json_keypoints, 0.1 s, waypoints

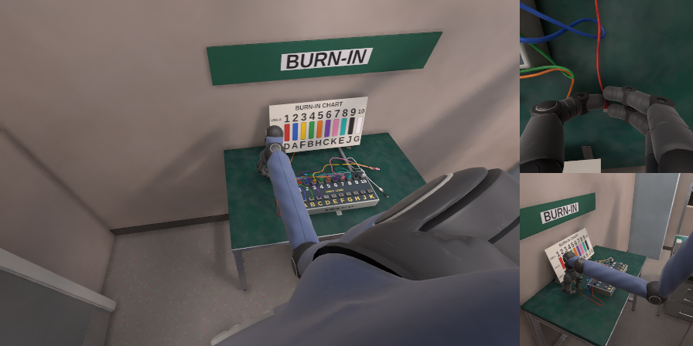R 708 -528 31, 2 1 -100, 57 82 2, 0, tips 0 -13 159, 15 4 159, -15 13 161. Base. Head -35 50. Camera 119 -51 953, 52 -36 -77, -57 -82 0
{"arm": {"points": [705.9, -529.8, 151.1, 702.1, -536.3, 30.9, 713.5, -519.8, 31.3], "thumb": [0.0, -13.1, 159.0], "index": [15.2, 4.3, 159.1], "middle": [-15.2, 12.5, 160.5]}, "base": [0.0, 0.0, 0.000], "head": [-0.610, 0.874]}

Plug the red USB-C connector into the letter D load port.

{"arm": {"points": [702.9, -531.9, 177.0, 701.8, -542.0, 57.0, 714.7, -526.5, 57.2], "thumb": [0.0, -6.3, 154.8], "index": [15.2, 1.8, 157.7], "middle": [-15.2, 6.7, 158.0]}, "base": [0.3, 0.6, 0.000], "head": [-0.607, 0.873]}
